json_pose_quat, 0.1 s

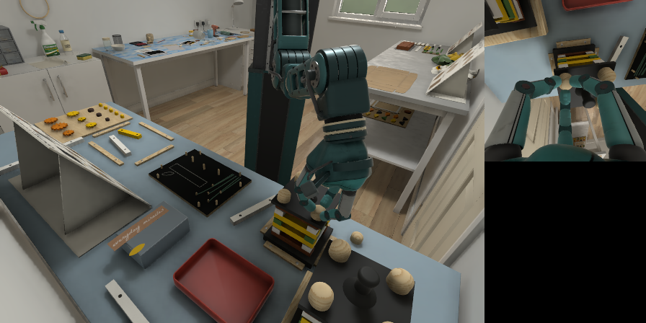R 539 155 161, -11 -4 -99, -86 -49 11, 16, tips 0 -16 153, 14 8 152, -14 8 153. Base. Camera 899 75 501, -80 -17 -58, -23 97 3
{"arm": {"position": [0.539, 0.155, 0.161], "rotation": [0.044, 0.863, -0.502, -0.038], "gripper": 0.016, "thumb": [0.000, -0.016, 0.153], "index": [0.014, 0.008, 0.152], "middle": [-0.014, 0.008, 0.153]}, "base": [0.000, 0.000, 0.000]}

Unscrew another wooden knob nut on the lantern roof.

{"arm": {"position": [0.537, 0.154, 0.156], "rotation": [0.040, 0.939, -0.339, -0.049], "middle": [-0.014, 0.008, 0.152]}}
